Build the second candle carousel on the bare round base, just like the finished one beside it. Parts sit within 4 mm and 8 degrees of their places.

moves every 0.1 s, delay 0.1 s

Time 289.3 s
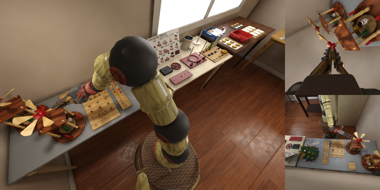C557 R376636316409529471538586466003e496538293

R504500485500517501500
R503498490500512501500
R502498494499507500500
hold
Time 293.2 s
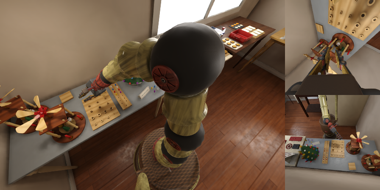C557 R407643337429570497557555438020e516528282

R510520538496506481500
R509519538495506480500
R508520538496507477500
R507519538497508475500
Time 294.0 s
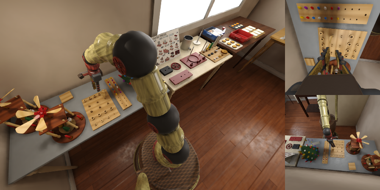C557 R414660367482598497561509421020e494542304

R500526509502506490500
R501524502501502496500
R502516498
R502509498
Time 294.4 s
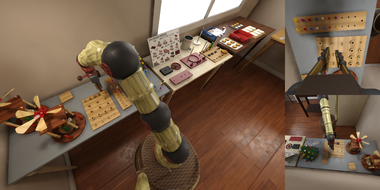C557 R415671372500600499554500416020e485551310

R501503499
hold
hold
R501498499
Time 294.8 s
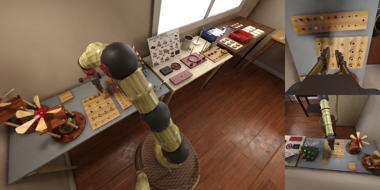C557 R415674372500600500554500416020e483552311

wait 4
R501501500
R501504499
R501510499
R501515499
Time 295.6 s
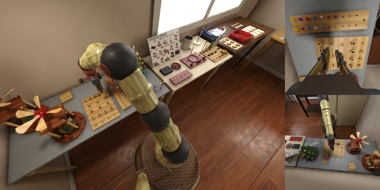C557 R414675372500600500554500416020e483552311

R501520500
R501521500500501500500
R501516499
R501509499500500500500
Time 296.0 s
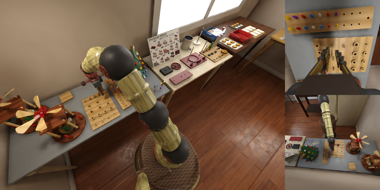C557 R414683372500600499554500416020e480555313

hold
R502499499
R502498500500500500480
hold
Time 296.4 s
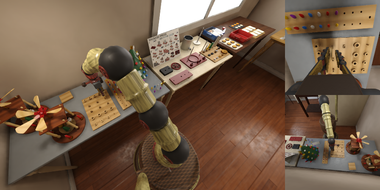C557 R414685372500600499554499416020e480556314

R501498500
hold
hold
R501498499
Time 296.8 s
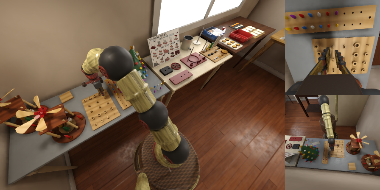C557 R415685372500600499554499416013e480556314

hold
hold
hold
hold
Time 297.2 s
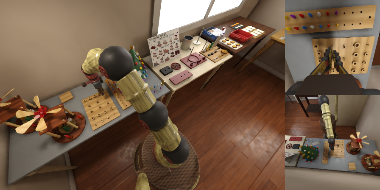C557 R414685372500600499554499416003e479556314

R501494499
R501489499
R501479499
R500471499500499501500
R497464497499496504500
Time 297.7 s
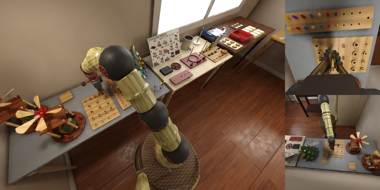C557 R415682372500600499554499416003e481555313

R493462494497493507500
R487463491496488512500
R482467488494484516500
R477472485493480519500
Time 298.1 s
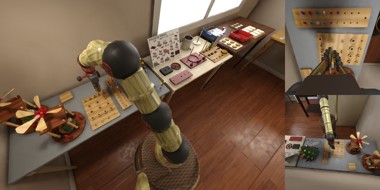C557 R412669371493600497559502420003e486549309

R474475483492477522500
R472477482492476524500
R472477481492476524500
R473477482492476524500
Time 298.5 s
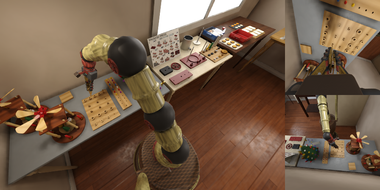C557 R402659365470594483578514439003e490547310

R473477482491476524500
R473478481491476524500
R473478481491476524500
R473477481491476524500
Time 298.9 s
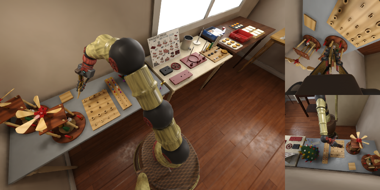C557 R389649356450575456586539467003e488552316

R474477481491475524500
R474477480491475524500
R475478480492476524500
R477481480492480521500
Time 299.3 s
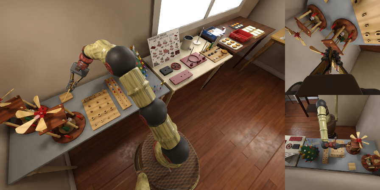C557 R379641350448555434579560487003e480564324

R480485480493483517500
R484490481495487513500
R488494483496491509500
R494497487497496505500
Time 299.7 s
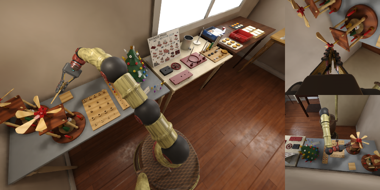C557 R369634342457534416560580501003e471578328

R497499491499498502500
R500499496500500501500
hold
hold
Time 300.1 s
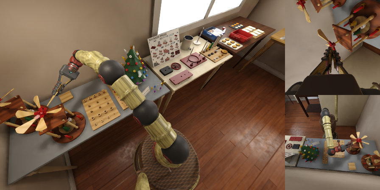C557 R366634339459530414557582502003e468581328

hold
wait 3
R502498498
R502497496
R501497494
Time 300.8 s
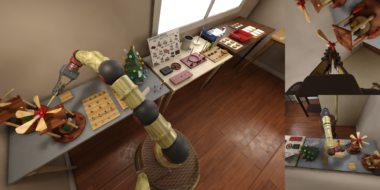C557 R366634338459530414557582501003e468581328

R501498494500500499500
R501499494
R500499494
R500498494
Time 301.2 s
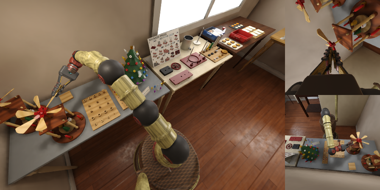C557 R366634337459530414557582501003e468579327

R499497494501500500500
R499496494
R499496494502500499500
R500496494502500499500
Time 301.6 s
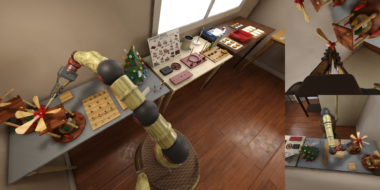C557 R365634334459531414558582502003e468578326

R500497494
R500500494
R499501495
R499501495
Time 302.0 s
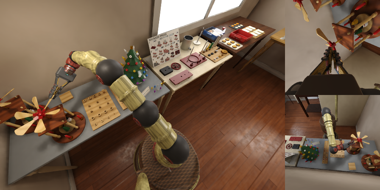C557 R364633333460533415558581504003e468577324

R500499496
hold
hold
hold
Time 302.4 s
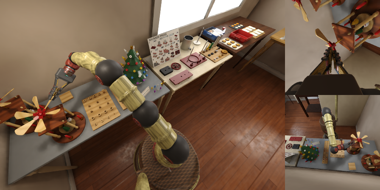C557 R364634331460533414558581503003e467577324

hold
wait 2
R501498498
R501499497
R501500496500501500500
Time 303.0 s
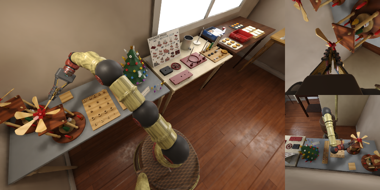C557 R364634331460533415558581503003e467577324

R502500495500502500500
R504499494500505501500
R507499494500508501500
R511500494499511502500
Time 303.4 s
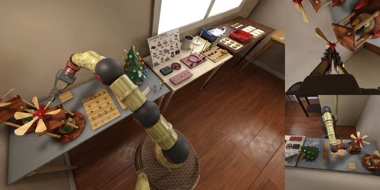C557 R364635329455532417558582500003e469574322

R513500495499513502500
R513500495499513501500
R513500495499513501500
R513501493499513501500
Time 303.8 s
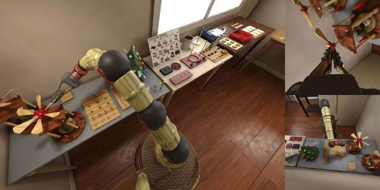C557 R368636327440529425555583489003e476562318

R513501493499514502500
R512500492499514502500
R511500492499513501500
R510500493499512501500
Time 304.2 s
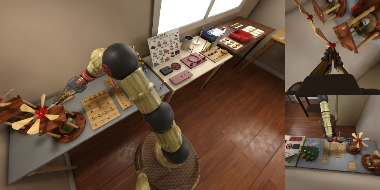C557 R372637325426526439549584476003e484553312

R508500494499510501500
R506499495499507501500
R504498497500504500500
R502498498500502500500
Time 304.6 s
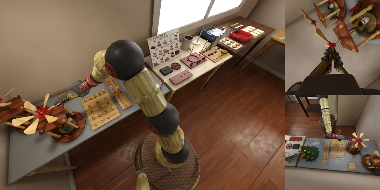C557 R375637323418524448544584469003e488548307

hold
hold
hold
hold
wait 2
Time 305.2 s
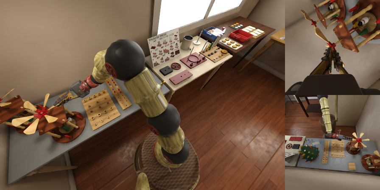C557 R375637322417524449544584469003e489547306

R502498500500500500528
hold
hold
R501498499
hold
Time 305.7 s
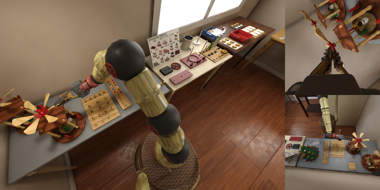C557 R375637323417524449544584468003e489547306

hold
hold
hold
hold
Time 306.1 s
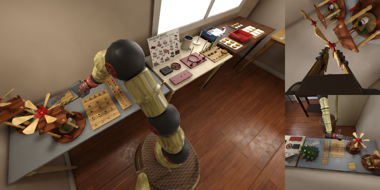C557 R375637322417525449544584468032e489547306

hold
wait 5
R504497501
R508496503
R514494507
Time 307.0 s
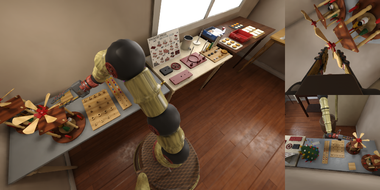C557 R376637323417525449544584468034e489547306

R520492511
R526487515
R529483517
R529480517
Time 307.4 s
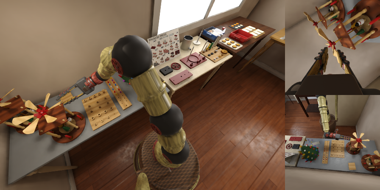C557 R382635327417524449544584468034e494545307

R527479515
R522479512
R517481509
R510487505
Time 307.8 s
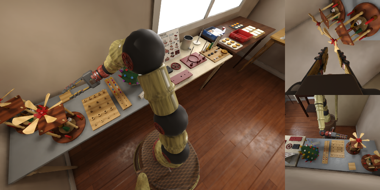C557 R393626334417524450544584468034e501541306

R506492503
R503495501
hold
hold
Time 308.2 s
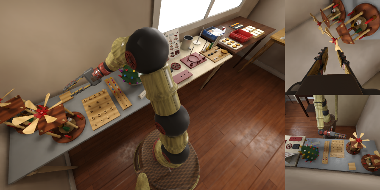C557 R395624335417525449544584468034e503540306

hold
hold
hold
hold
